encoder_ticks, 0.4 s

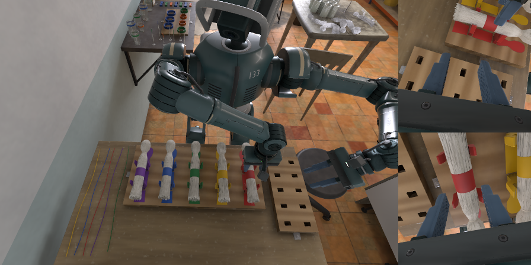R joints 120 -4 -114 95 -59 66 85, 359 85 118, 0 -1 -100, 1 -100 1, 46. L joints 87 79 -81 109 -51 70 -59, 411 249 177, 6 -70 -71, -100 -9 0, 39. Torso joints 399. Base. Camera 655 -118 771, -56 0 -83, -3 100 2
3414,1999,755,3126,1376,2793,3017,46,3040,2942,1121,3290,1462,2847,1378,39,399,0,0,2048

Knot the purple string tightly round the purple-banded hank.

3437,2010,782,3115,1401,2831,3003,46,3040,2942,1121,3290,1462,2847,1378,39,399,0,0,2048
